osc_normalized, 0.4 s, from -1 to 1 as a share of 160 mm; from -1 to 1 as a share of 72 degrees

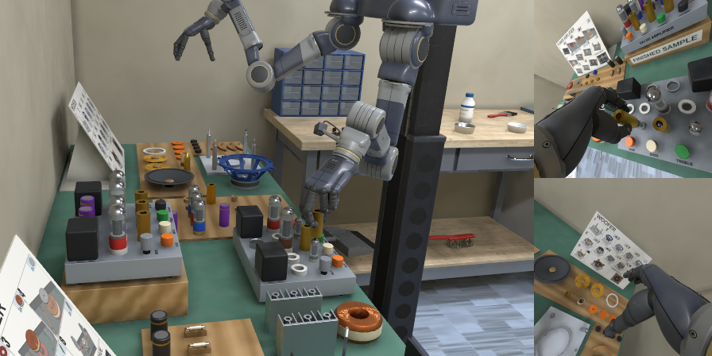R 541 -376 375, 0 0 -100, 100 0 0, 96, tips 15 -12 123, 21 106 124, 4 106 125, -13 107 122, -28 104 102. L 380 483 143, 0 0 -100, -87 -50 0, 19, tips 15 -31 124, 24 -65 125, 6 -65 125, -10 -42 56, -22 -41 51. Base. Camera 774 1480 595, -25 -91 -33, -97 25 6

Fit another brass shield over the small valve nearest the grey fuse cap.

[0.000, 0.000, 0.000, 0.000, 0.000, 0.000, -1.00, 0.000, 0.000, 0.000, 0.000, 0.000, 0.000, 0.000, 0.000, 0.000, 0.000, 0.000, 0.000, 0.000, 0.000, 0.000, -0.011, -0.004, -0.038, 0.005, -0.020, 0.000, 0.91, 0.000, 0.000, 0.000, -0.001, 0.006, -0.001, 0.002, 0.008, -0.001, -0.001, -0.007, 0.000, 0.000, 0.000, 0.000, 0.000, 0.000, 0.000]
